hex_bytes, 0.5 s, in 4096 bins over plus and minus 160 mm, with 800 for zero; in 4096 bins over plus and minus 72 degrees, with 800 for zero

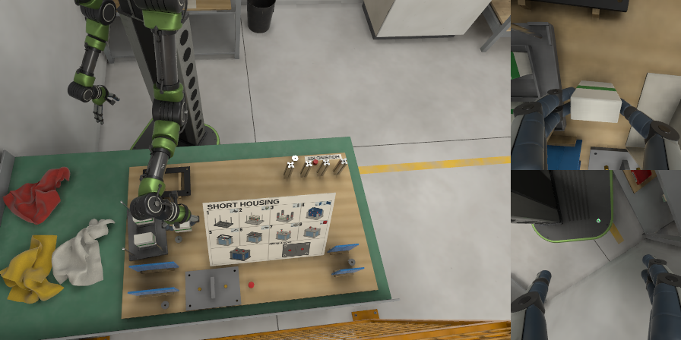R -637 1398 938, 0 100 0, -41 0 -91, 126, tips 0 -75 146, 12 74 147, -12 74 147. L -188 1167 305, 0 100 0, 99 0 11, 54, tips 0 35 145, 12 -36 147, -12 -36 147. Base. Camera 2075, 6 91 41, 100 -7 0

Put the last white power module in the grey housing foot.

80080080080080080000080080080080080080080080080065F8625317EA7D3768B128007DF7EE8008317E58008217ED800800800
